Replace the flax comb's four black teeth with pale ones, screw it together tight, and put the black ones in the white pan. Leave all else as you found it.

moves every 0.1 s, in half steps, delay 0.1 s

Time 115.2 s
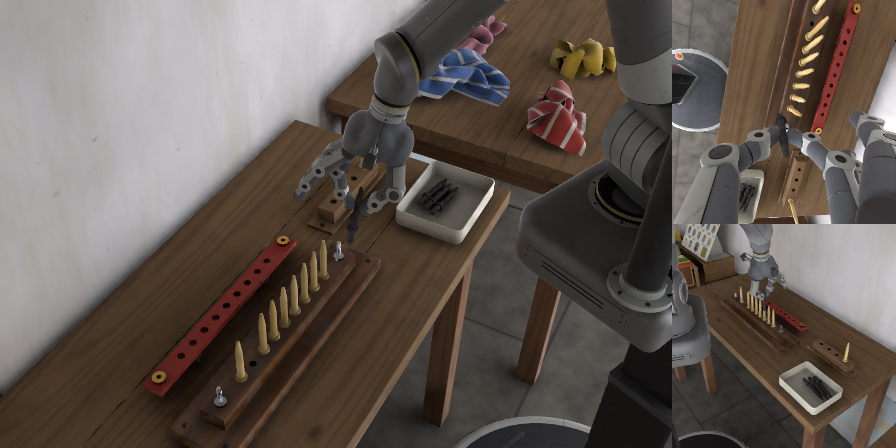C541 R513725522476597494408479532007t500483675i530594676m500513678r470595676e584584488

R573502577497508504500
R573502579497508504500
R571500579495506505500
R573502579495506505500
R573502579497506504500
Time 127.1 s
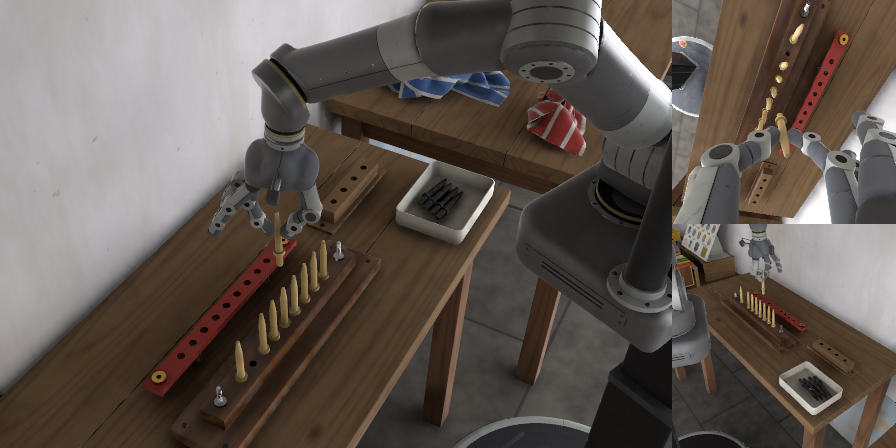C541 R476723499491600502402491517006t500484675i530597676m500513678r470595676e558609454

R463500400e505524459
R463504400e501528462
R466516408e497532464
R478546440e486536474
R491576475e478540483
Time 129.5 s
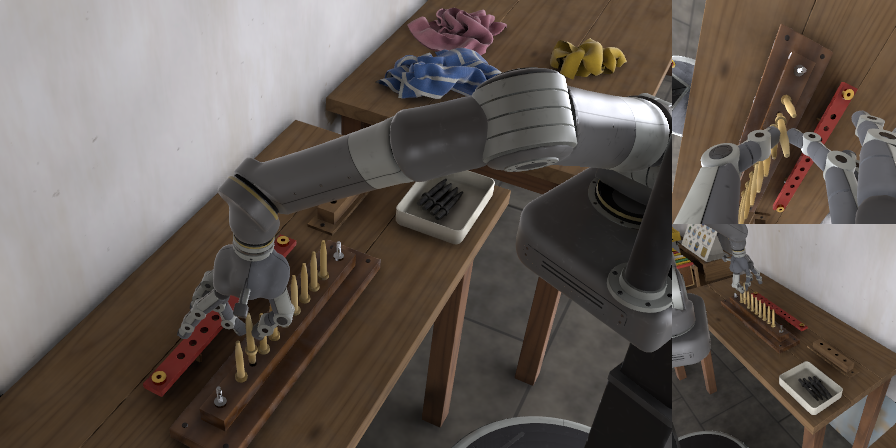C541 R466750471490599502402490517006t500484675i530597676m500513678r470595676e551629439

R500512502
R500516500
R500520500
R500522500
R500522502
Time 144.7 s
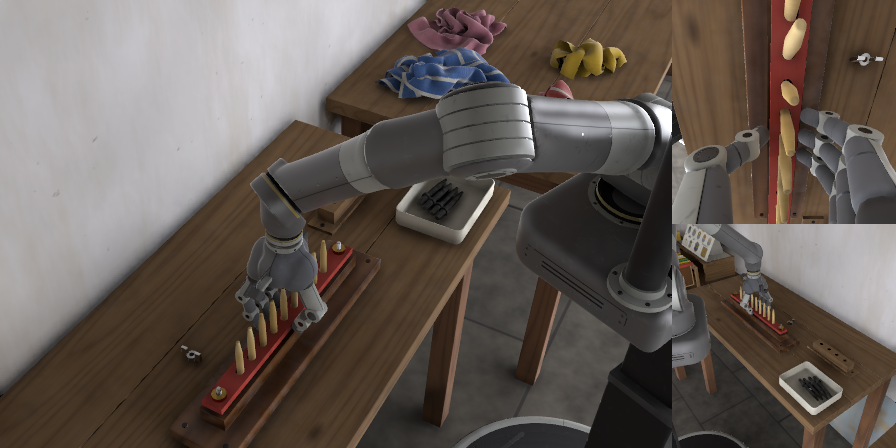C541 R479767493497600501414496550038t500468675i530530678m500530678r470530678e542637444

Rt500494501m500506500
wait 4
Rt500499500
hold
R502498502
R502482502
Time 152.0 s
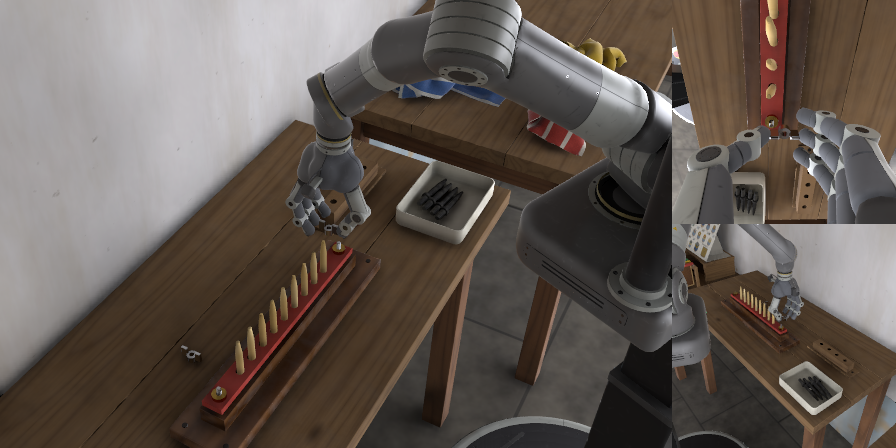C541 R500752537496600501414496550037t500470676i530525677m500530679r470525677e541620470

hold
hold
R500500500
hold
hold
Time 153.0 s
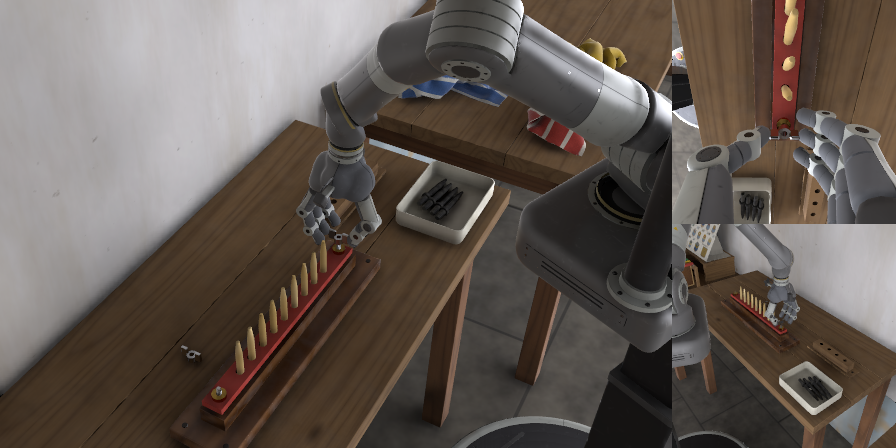C541 R504755535495600500414496550037t500470676i530525677m500530679r470525677e541619472

R500508500
R500508500
R500506500
R500506500
R500506500
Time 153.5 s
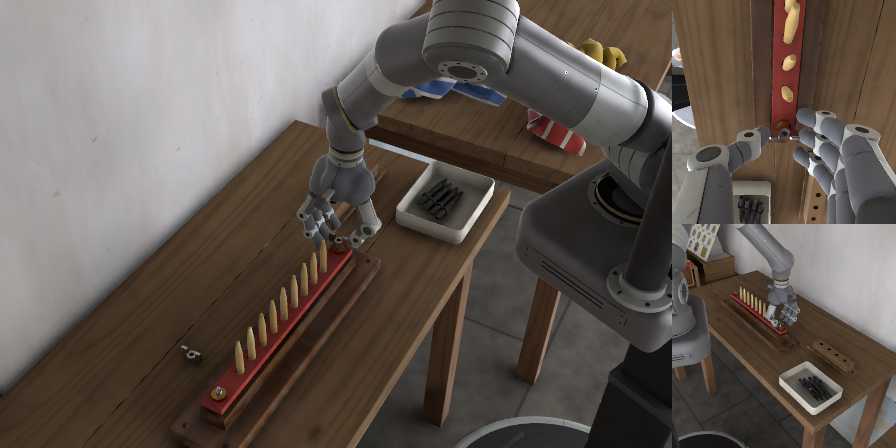C541 R504757535495600499414496550037t500470676i530525677m500530679r470525677e540620472

R500504500
hold
R500502500
hold
Rt500504499m500493498
Rt500501500m500498500
Rt500499500i500501500m500501500r500501500
Rt500498500i500502500m500502500r500502500
Rt500497500i500504500m500503500r500504500
Rt500496500i500505500m500504500r500505500
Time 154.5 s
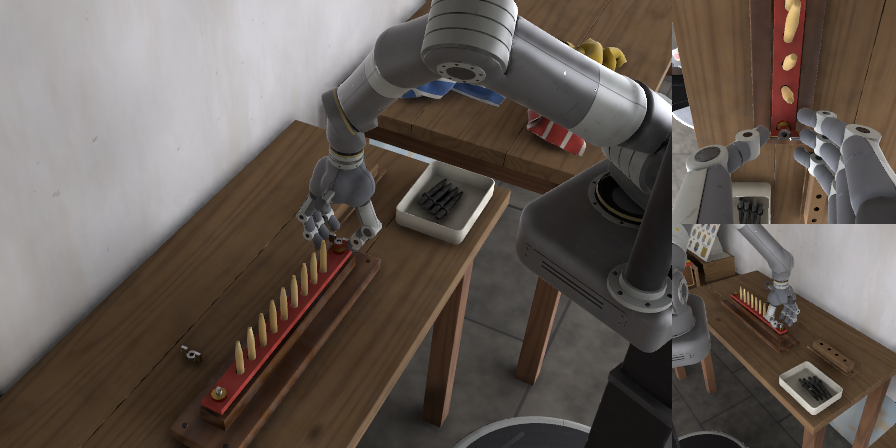C541 R504758535495600499414496550041t500468676i530526677m500532679r470527677e540620472

Rt500494500i500508501m500505500r500508501
Ri500507501m500504499r500507501
Ri500506501m500502499
hold
hold
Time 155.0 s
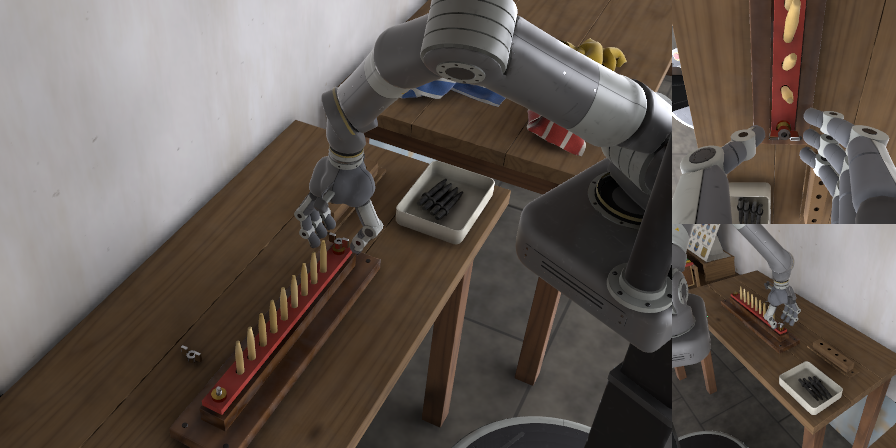C541 R504758535495600499414496550052t500462676i530535678m500537678r470535678e540621473

Rr500501500
R500500498
R489498491502500498500
R476498485503500496500
R460498487503500496500
R449500499
R452500516e480528505
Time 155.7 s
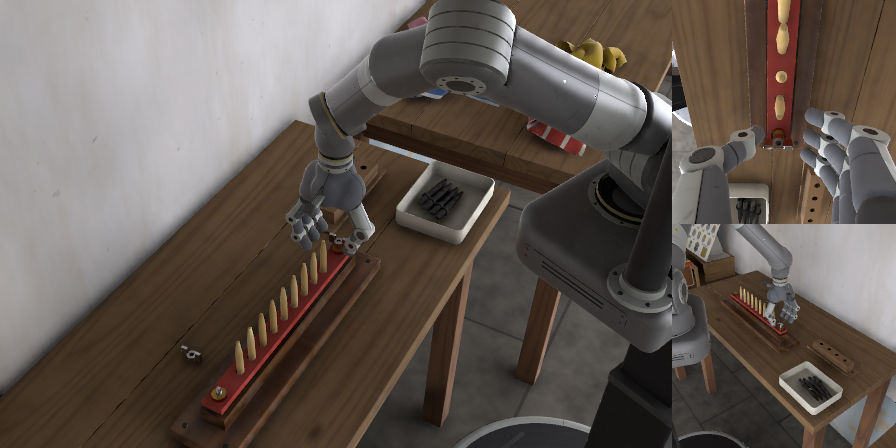C541 R498758533497600501414497550052t500461676i530536678m500537678r470536678e539623469

R462500531e480524517
R480500545e482516531
R499500553
R526500545
R550500528
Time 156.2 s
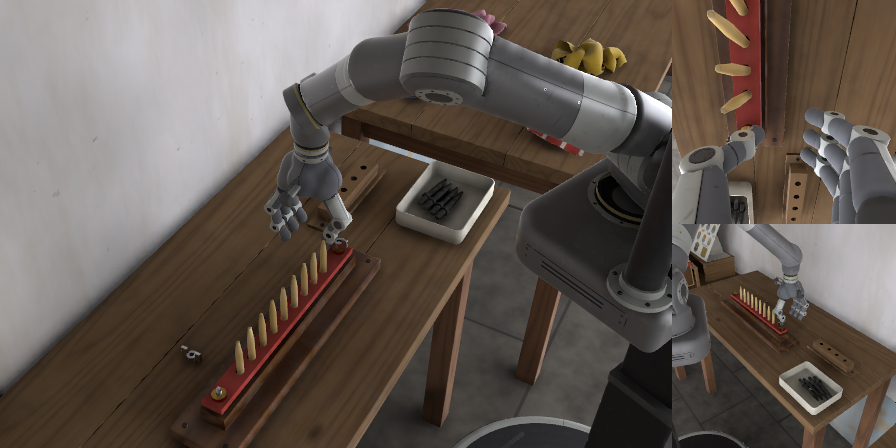C541 R490758542498600501414498550052t500461676i530536678m500537678r470536678e534629474

R556500493
R543502462e521478473
R511502446t500495500e515490460
R479500446t500495501e507504461
R454500470e495516476
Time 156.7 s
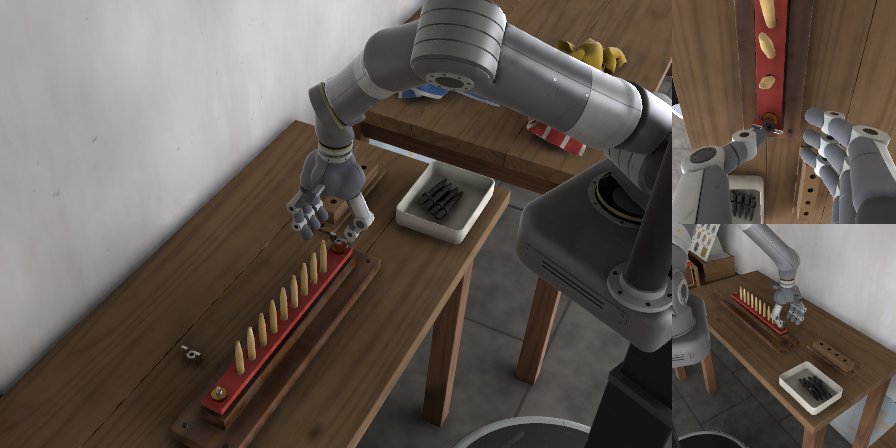C541 R500758539497600502413497550051t500463676i530536678m500537678r470536678e537624473

R446502501t500499500e484526502
R462502531t500501500e483520522
R487500552t500503499e484512534
R521498550e494496533
R552500540t500504499e505482524
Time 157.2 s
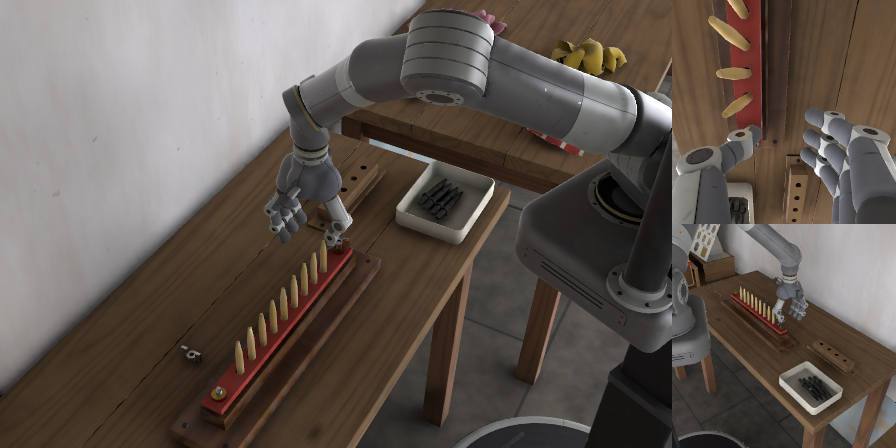C541 R489758540498600501414498550055t500458676i530536678m500537678r470536678e534629474

R559502502t500501500e516474500
R548502467e521474479
R517502447t500496501e518484465
R487502445e509498461
R459502463t500496501e499514474
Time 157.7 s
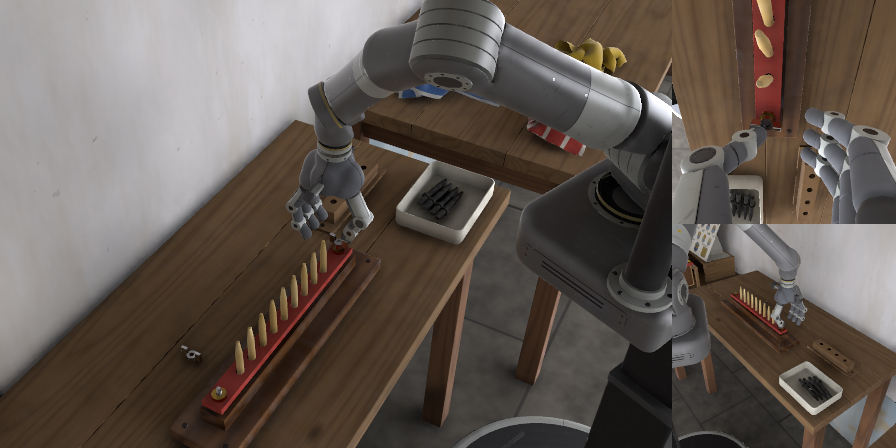C541 R500758540497600502414497550050t500464675i530536678m500537678r470536678e537624473

R447500493t500499501e487524494
R457500528e482522516
R480500549t500502500e482514535
R515502551t500504500e493500535
R546502542e503484526
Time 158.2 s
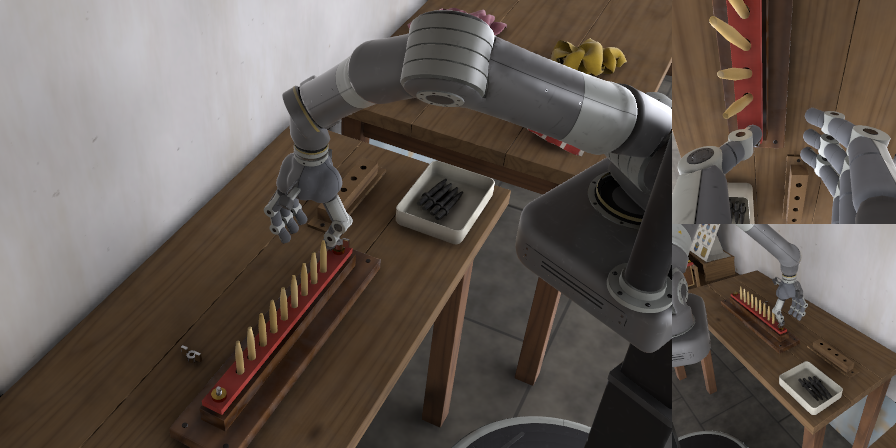C541 R489759540498600501414498550056t500458677i530536678m500537678r470536678e534629473

R558500509t500502500e513474506
R553502475t500499500e520472483
R526502450t500497500e520482467
R494502442t500496500e513496460
R464502456t500495500e500512470
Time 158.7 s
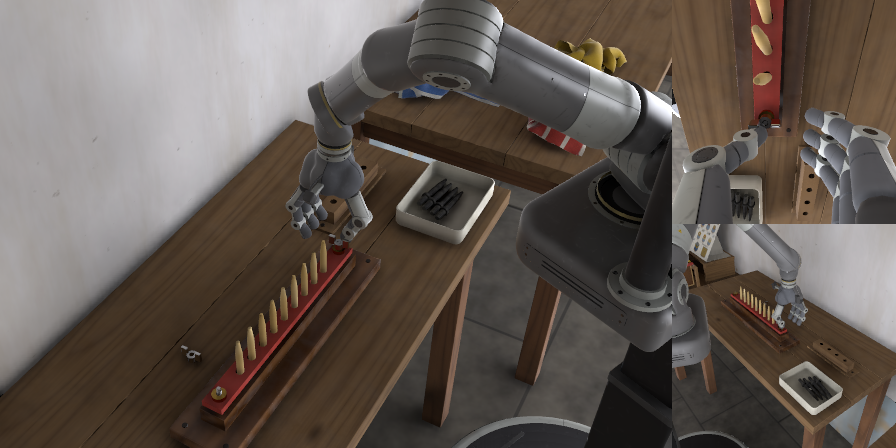C541 R500759541497600502414497550049t500465676i530536678m500537678r470536678e537625474

R446502485e489522489
R454502522e482524514
R476500548t500502500e482516533
R511500553e491502536
R540500545t500504499
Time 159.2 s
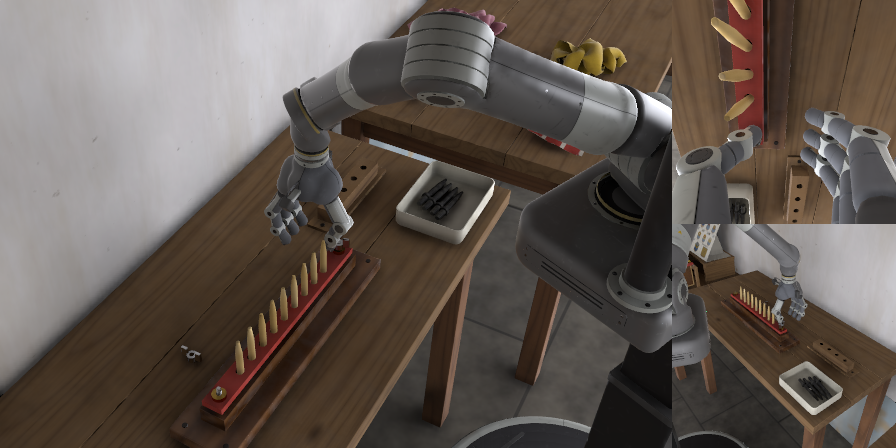C541 R490759540498600501414498550056t500458676i530536678m500537678r470536678e534629473

R556500515t500502500
R556502481
R530502454
R501502443t500495501
R470502456t500495501e502510466
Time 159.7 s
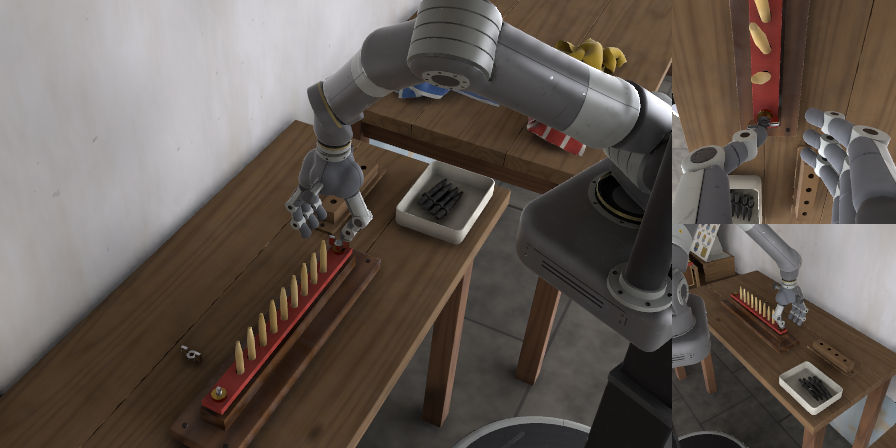C541 R500759541497600502414497550049t500465675i530536678m500537678r470536678e536625475

R449502476e491524479
R454502502500500500500e486524500
R468500520e488516514
R486500528t500503499e488510520
R495500525
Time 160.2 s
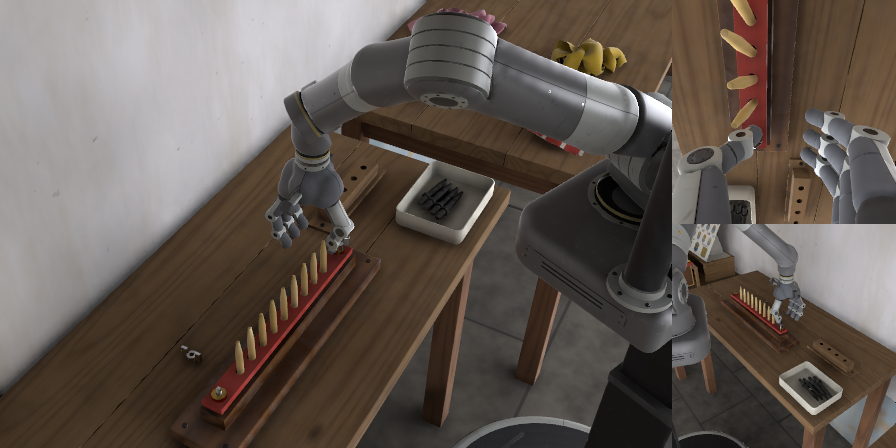C541 R490759537498600502413497550056t500458676i530536678m500537678r470536678e535629471

R498500518t500504499
R502500514
Rt500503500
Rt500503500
hold
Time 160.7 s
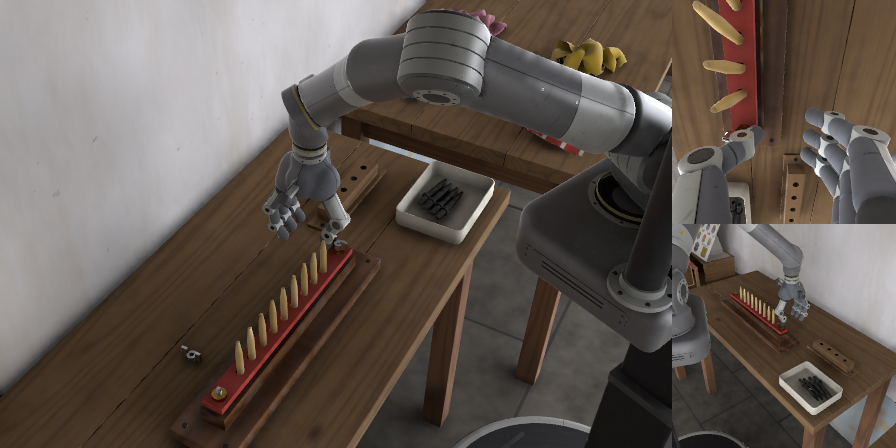C541 R489759541497600501414497550053t500461676i530536678m500537678r470536678e533630474

hold
R499498494
R498496486
R497490480t500499500
R498484482
R493472493
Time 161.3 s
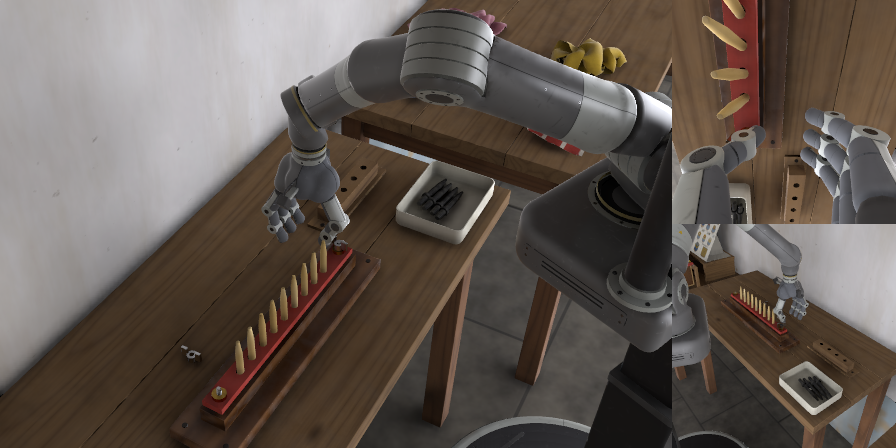C541 R489758539497600502413497550051t500463676i530536678m500537678r470536678e534629473

R482466502
R449480513
R417498515e472546516
R415510479e475550495
R427510437e488536471
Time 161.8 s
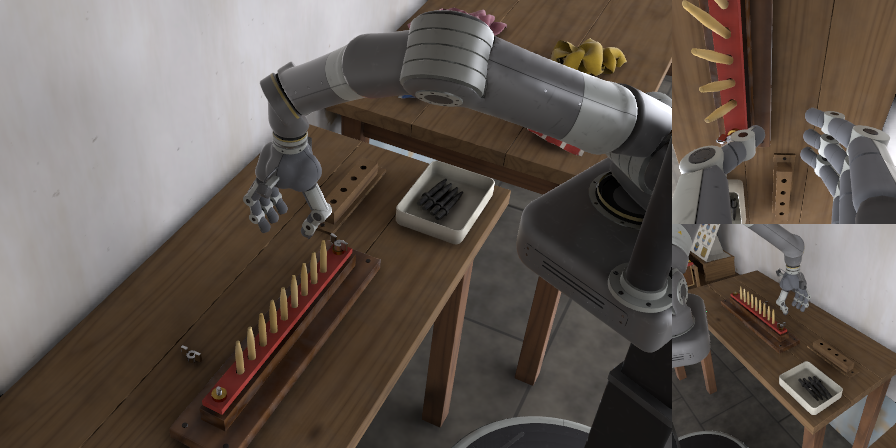C541 R478753540497600502413497550052t500462676i530536678m500537678r470536678e533632474

R438508411e497530458
R440510411e500530456
R440514413e499532460
R440512411e498534466
R442510409e498536470
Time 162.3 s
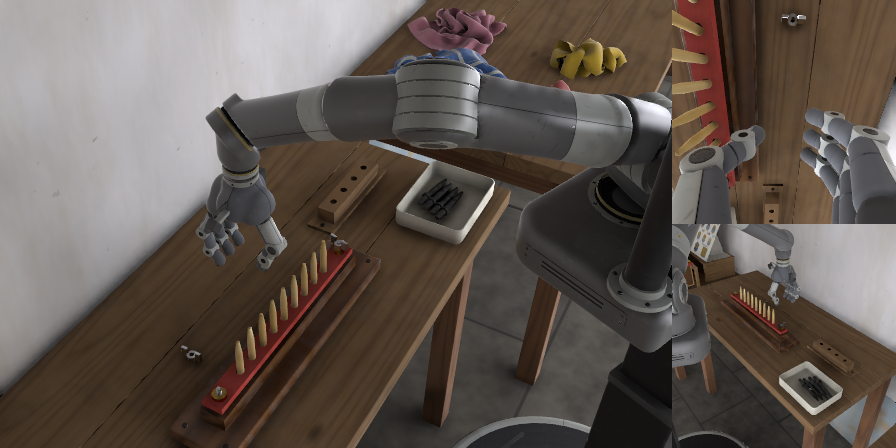C541 R459756518498600502413497550052t500462676i530536678m500537678r470536678e531641464

R442512411500498502500e497538474
R442514411e495540478
R442518415e492548485
R452540426e489558491
R462562442e486566500
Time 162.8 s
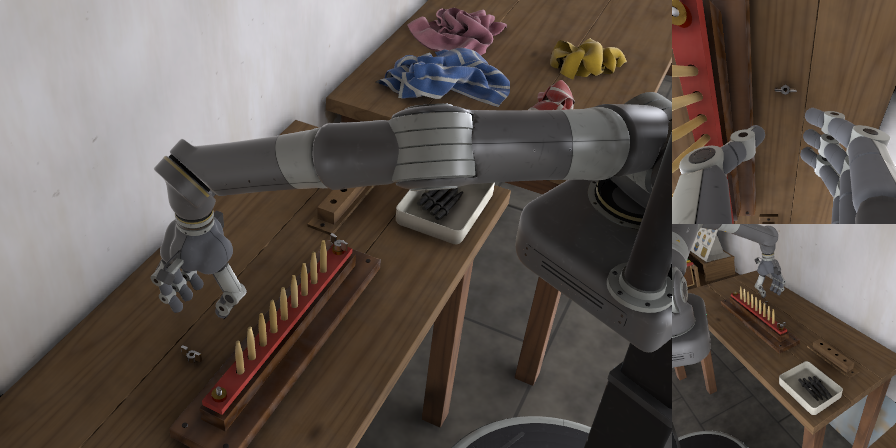C541 R443760494498600502413497549052t500462676i530536678m500537678r470536678e529654457

R478562469e489552506
R493548491e491532507
R500524502e498512502
Re500500500
hold
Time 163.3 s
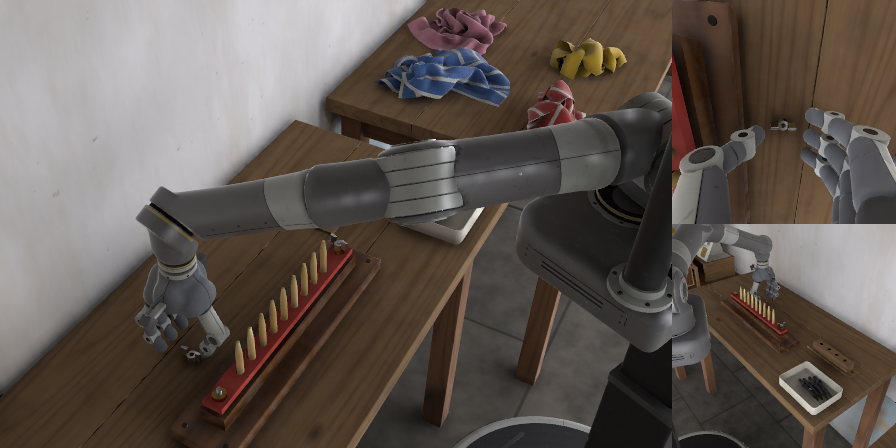C541 R438773485498600502413497549052t500462676i530536678m500537678r470536678e527666458

hold
R500514502
R500526500498500500500
R500532500
R498526502
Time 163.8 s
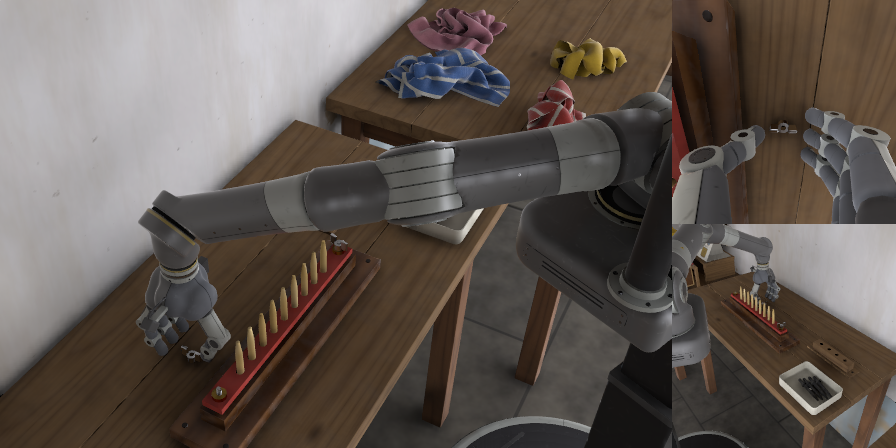C541 R438776485497600501413497549052t500462676i530536678m500537678r470536678e526667459

R500516500
hold
hold
hold
Rt500505500i500495500m500492500r500495500
Rm500490500
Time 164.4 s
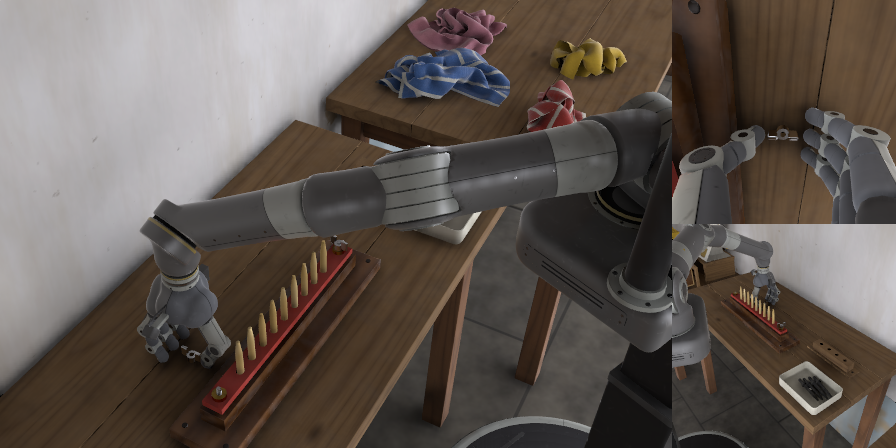C541 R437780485497600501413497549052t500462676i530536678m500537678r470536678e526670460

Rt500505500i500495500m500495500
Rt500505500i500495500m500496500r500496500
Rt500500501i500495500m500499500r500496500
Rt500501500i500500499r500501500
Rt500504499i500500499m500497499r500500499
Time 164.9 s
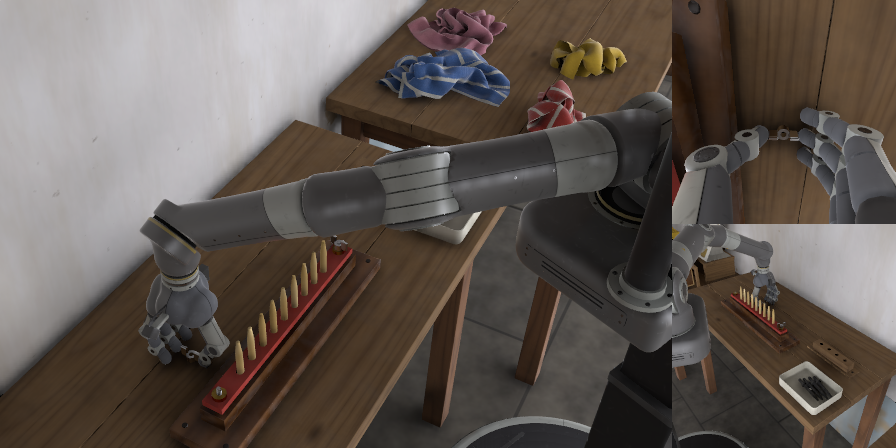C541 R437780485497600501413497549040t500467676i530529678m500530678r470530678e526670460

Rt500508498i500499500m500495499r500498500
Rt500510497i500497499m500494498r500496499
Ri500497500
Rt500508498i500496500m500491498r500497500
Rr500498500
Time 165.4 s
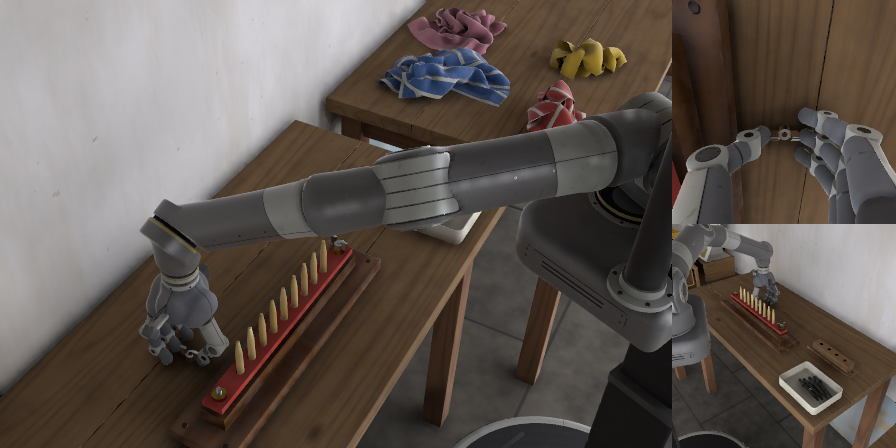C541 R437780485497600501413497549037t500470675i530527677m500531678r470527677e526670460

Rm500489498
Rr500498500
hold
Rr500499500
R502490502t500506499m500491498
R502472502t500505499r500501500
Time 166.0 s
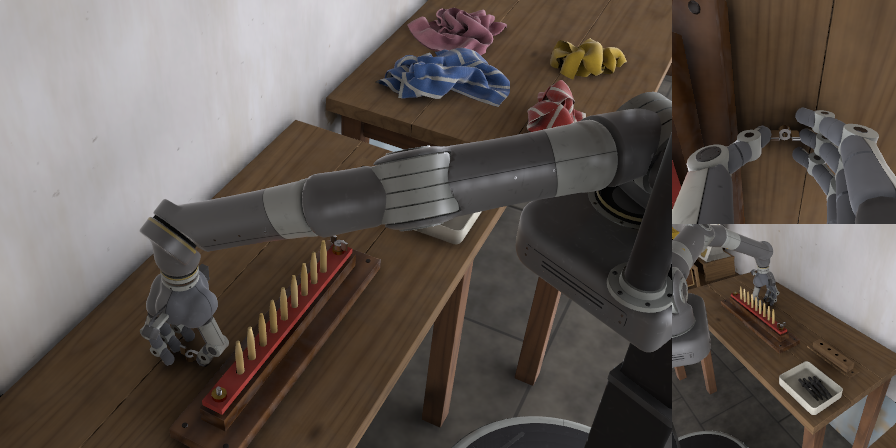C541 R438780485497600501413497549037t500471675i530524677m500531679r470524677e526670460

R500448498e507472489
R502424498t500504499i500501500m500492498e508460487
R500410488r500501500
R502408471m500491498
R503424445
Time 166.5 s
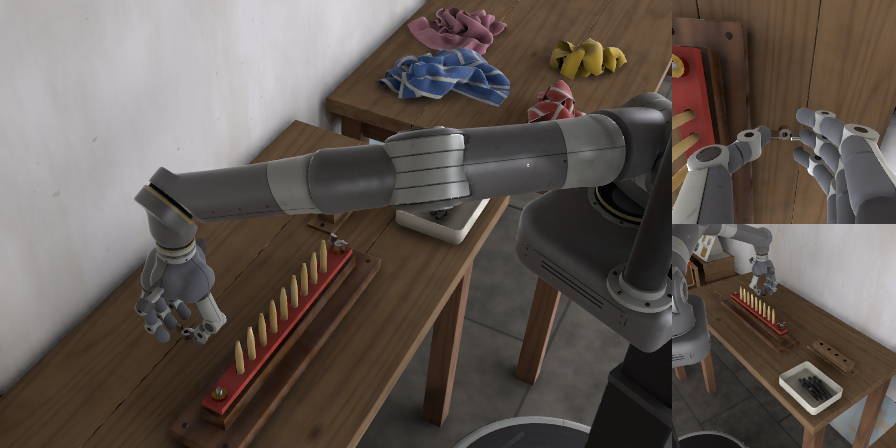C541 R438761483497600501413497549037t500470675i530524677m500531679r470525677e528660457

R506452421m500490498
R516478407
R532492407e536492439
R549498415500502500500
R565498429
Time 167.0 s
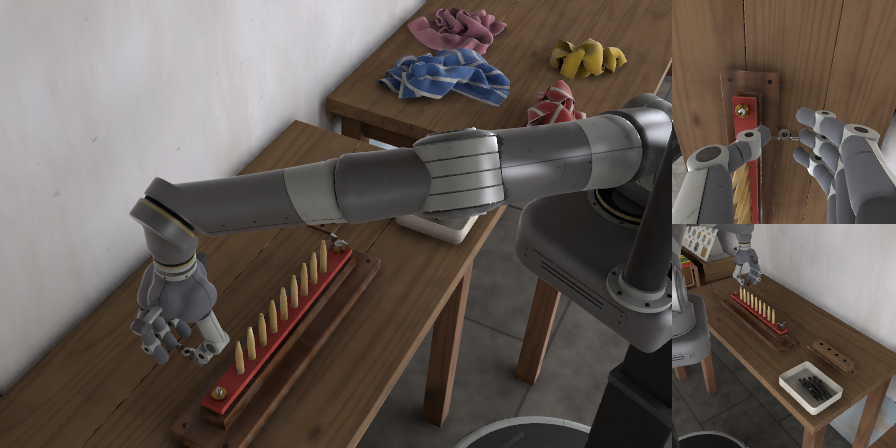C541 R443752461497600501413497549037t500470676i530525677m500530679r470526677e536652445

R564502449
R545512472
R521516487
R507508495
hold
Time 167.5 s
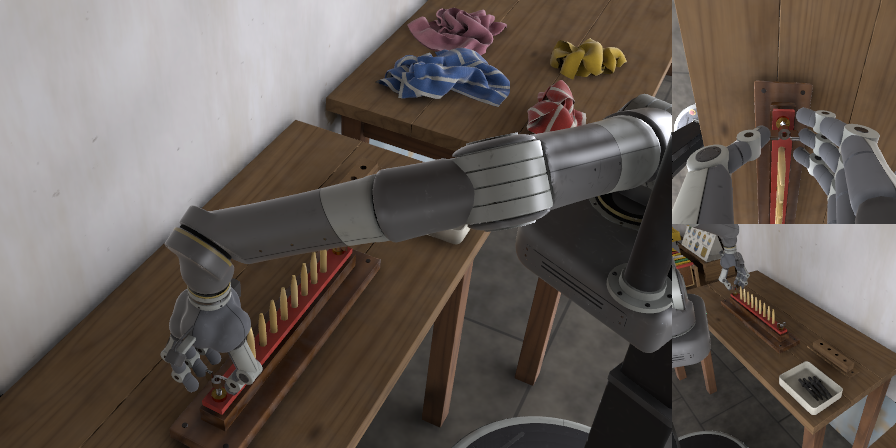C541 R455754451497600501413496550037t500470676i530525677m500530679r470526677e546646433

hold
hold
R498504500504500501500
R500508500506500503500
R502508498
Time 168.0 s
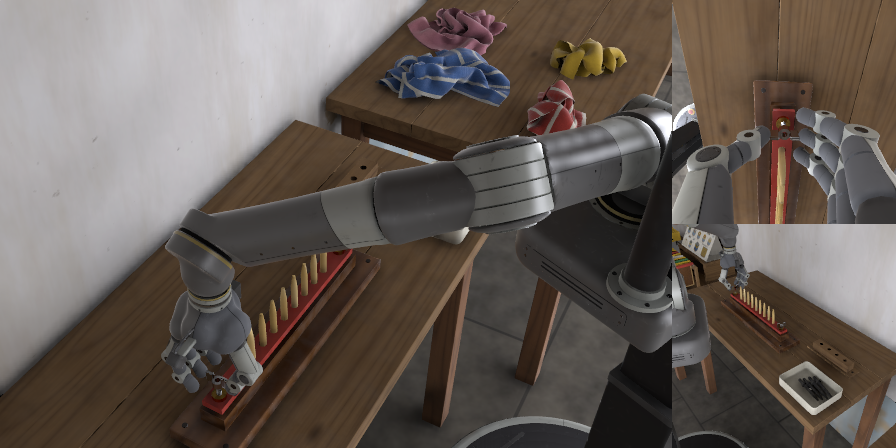C541 R455755451496600503413495550037t500470676i530525677m500530679r470526677e547647432

R502508500
R500508500
R500508500
R500506500
R500506500
